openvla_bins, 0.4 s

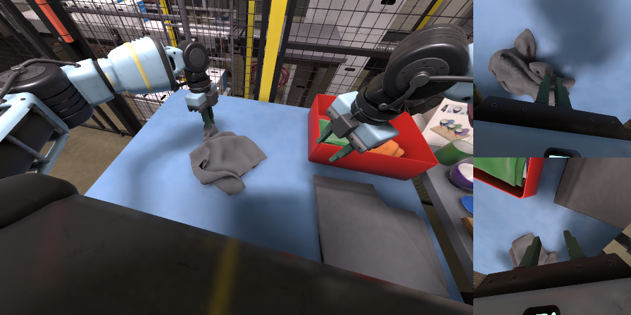R 227 -23 388, -7 48 88, 36 83 -42, 45. L -96 -124 568, 11 71 70, 41 -67 61, 11. Base. Head 14 54. Camera 500, 0 -58 -81

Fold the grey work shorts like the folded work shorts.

128 128 128 128 128 128 105 116 96 82 129 152 91 13 128 128 128 128 128
